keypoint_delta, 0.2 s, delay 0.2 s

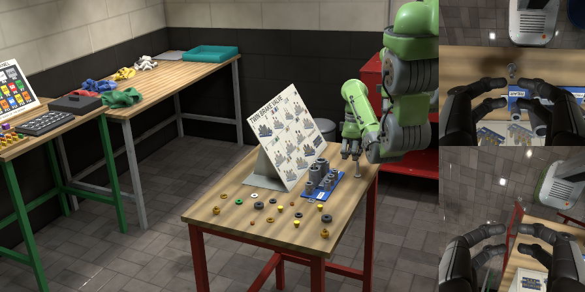R 618 755 1830, 0 100 0, -23 0 -97, 16, tips 19 -16 131, 18 16 131, -18 16 131, -18 -17 131. L 416 807 1591, 0 100 0, -49 0 -87, 15, tips 18 15 131, 18 -15 130, -18 -15 130, -18 15 130. Base. Camera 882, -4 41 91, 100 9 0

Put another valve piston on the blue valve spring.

R500500500t500500500i500500500m500501500r500500500 L501508500502500503497500495t500498500i500501500m500501500r500499500 B500500500
